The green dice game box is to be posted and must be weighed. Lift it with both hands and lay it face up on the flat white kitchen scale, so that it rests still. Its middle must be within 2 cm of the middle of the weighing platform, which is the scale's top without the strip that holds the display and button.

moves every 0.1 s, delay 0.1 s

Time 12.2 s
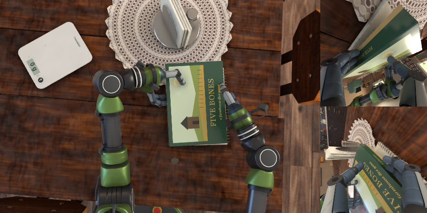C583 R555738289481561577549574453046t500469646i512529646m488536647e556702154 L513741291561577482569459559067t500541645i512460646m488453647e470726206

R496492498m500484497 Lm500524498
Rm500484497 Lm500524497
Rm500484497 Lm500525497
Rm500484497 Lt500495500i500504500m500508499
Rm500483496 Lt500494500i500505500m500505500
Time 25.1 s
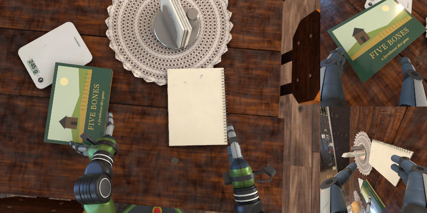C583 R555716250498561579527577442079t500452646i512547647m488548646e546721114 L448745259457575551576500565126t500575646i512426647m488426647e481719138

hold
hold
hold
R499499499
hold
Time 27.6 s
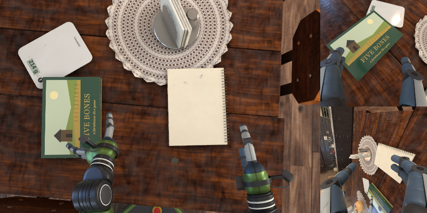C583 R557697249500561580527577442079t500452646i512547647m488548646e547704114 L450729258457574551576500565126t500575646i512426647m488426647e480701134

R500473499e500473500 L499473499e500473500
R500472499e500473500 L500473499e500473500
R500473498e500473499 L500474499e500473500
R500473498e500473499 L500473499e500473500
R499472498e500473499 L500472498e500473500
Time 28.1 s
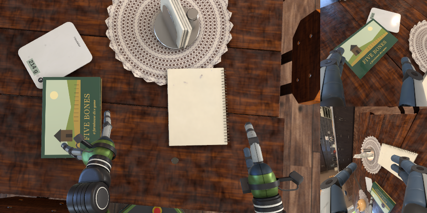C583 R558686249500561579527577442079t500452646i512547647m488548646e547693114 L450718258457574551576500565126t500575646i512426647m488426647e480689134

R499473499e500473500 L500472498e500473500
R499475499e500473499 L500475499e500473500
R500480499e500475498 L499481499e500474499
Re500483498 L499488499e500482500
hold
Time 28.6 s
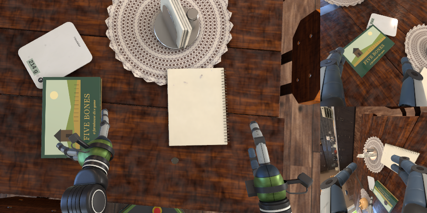C583 R557677249500561580527577442079t500452646i512547647m488548646e547682114 L450709258457574551576500565126t500575646i512426647m488426647e480678134

hold
hold
L496500494499501499500t500498500i500502500m500502500
L491503488498503499500t500490500i500510500m500510500
L484510479495507498500t500494501i500503501m500503501
L480518473492511497500t500485504i500510503m500510503
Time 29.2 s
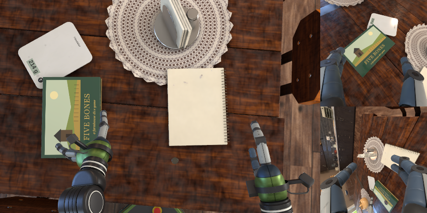C583 R558676250500561579527577442079t500452646i512547647m488548646e547680113 L449708256457575551577500564126t500572646i512429647m488429647e482676134

L479525471490515496500t500498499i500503499m500503499
L480529473489517495500i500501498m500502498
L481530476489518494500i500498498m500499498
L482531478488519494500t500500499i500499499m500499499
L483532479487519494500t500486502i500511502m500511502
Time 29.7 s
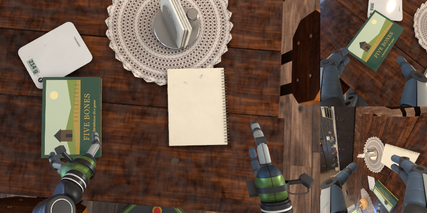C583 R558676249500561579527577442079t500452646i512547647m488548646e547680113 L441718246471583548588503547114t500565646i512435647m488435647e493677143

L483533479487519494500t500498500i500503500m500503500
L483535479487518494500t500492501i500506501m500506501
L483538479487518494500t500506499i500497499m500497499
L483543479488516495500t500504499
L483545479490514496500m500497499
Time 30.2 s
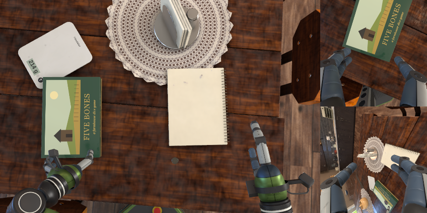C583 R557676249500561579527577442079t500452646i512547647m488548646e547680113 L434733238490592537598502522101t500558647i512440648m488441648e488681157

L487539482
L491529486
L495516491
hold
hold
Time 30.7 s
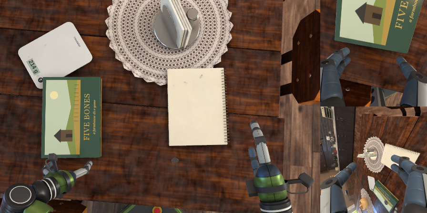C583 R557676250500561579527577441079t500452646i512547647m488548646e547680113 L430748231498595530600499509109t500563646i512438647m488438647e483683163

hold
hold
L500505499
L500511499
L500518501
L501521504499500500500
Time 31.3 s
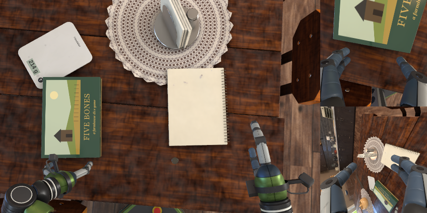C583 R557676250500561579527577442079t500452646i512547647m488548646e547680113 L429750231498595530600500509109t500563646i512438647m488438647e483683163

L502518508
L502512513
L505506516501498500500
L509502517501496500500
L512500517502495500500
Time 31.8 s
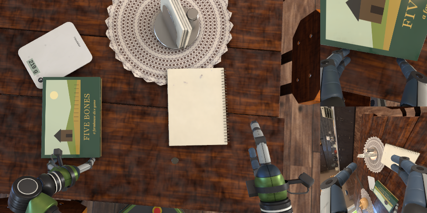C583 R557676250500561579527577442079t500452646i512547647m488548646e547680113 L430757235497596529600500510109t500563646i512438647m488438647e480684165

L513499518502494500500
L513499519503494500500
L513499519503494501500
L513499520504494501500
L512499520504494501500i500500499
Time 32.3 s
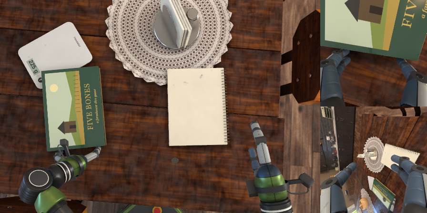C583 R557676250500561579527577442079t500452646i512547647m488548646e547680113 L435757242495595530599500517109t500563646i512437647m488438647e480683163

L511500521505493501500
L511500521505493501500
L511500522506493501500t500501499
L510499522506494502500
L509499522507493502500
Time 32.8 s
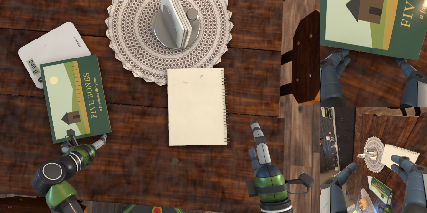C583 R557676250500561579527577442079t500452646i512547647m488548646e547680113 L440757252490593535596500527109t500563646i512437646m488438647e479683161

L509499523507493502500
L508500523508493502500i500500501
L508500524508493503500
L506499525508493503500
L506499526507493503500t500500501
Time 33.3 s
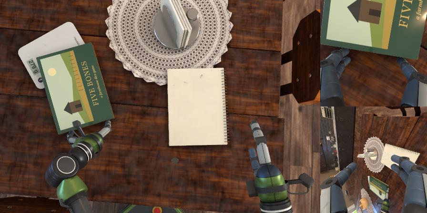C583 R557676249500561579527577442079t500452646i512547647m488548646e547680113 L444757262483589543593500537110t500564645i512437647m488438647e478683160

L505497526507493503500
L504496526507493503500t500499501i500501500
L503494526507492503500t500499500
L502494526507492503500
L501493527507492504500
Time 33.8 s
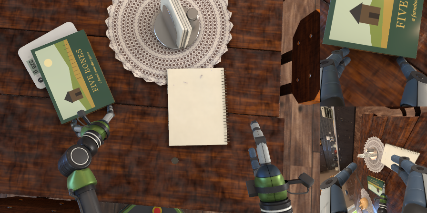C583 R557676250500561579527577442079t500452646i512547647m488548646e547680113 L446757273475584549589500546109t500564646i512437647m488438647e475684162

L500494528506492504500
L499495528505492503500
L498496529504492502500
L496497528503492502500
L495498527503493502500
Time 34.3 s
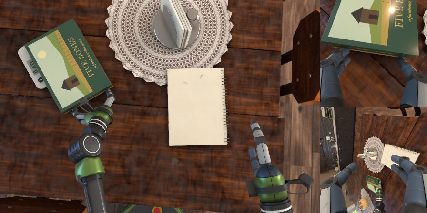C583 R557676249500561579527577442079t500452646i512547647m488548646e547680113 L446755284466579551583500556109t500563645i512438647m488438647e472684167

L495498521502494501500
L496499515501496501500
L498499507
L499499503500499500500
hold
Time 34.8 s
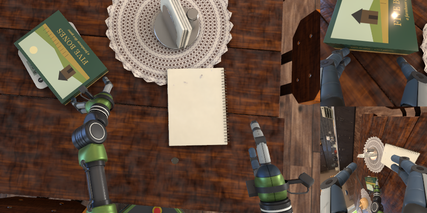C583 R557676250500561579527577442079t500452646i512547647m488548646e547680113 L444755294459577550578500563109t500563645i512438647m488438647e471684175

L500499499
hold
hold
L499499501
L498499504
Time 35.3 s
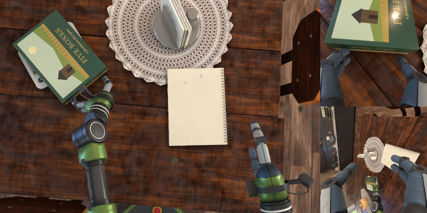C583 R557676249500561579527577442079t500452646i512547647m488548646e547680113 L444755294459577550577500563109t500563645i512438647m488438647e471684175

L496499508
L495499510
L495499512i500501500
L496498511
L497499509
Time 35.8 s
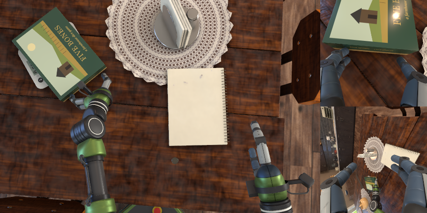C583 R557676250500561579527577442079t500452646i512547647m488548646e547680113 L442755297459577550577500564109t500563645i512437646m488438647e470684179

L497498507
hold
L499499501
Li500502500
hold
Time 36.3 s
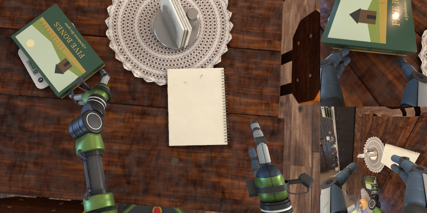C583 R557676250500561579527577442079t500452646i512547647m488548646e547680113 L442755300459577550577500563109t500563645i512437646m488438647e469684182

hold
L504497495
L509494489i500502501
L515486482i500501501
L519477477i500500501
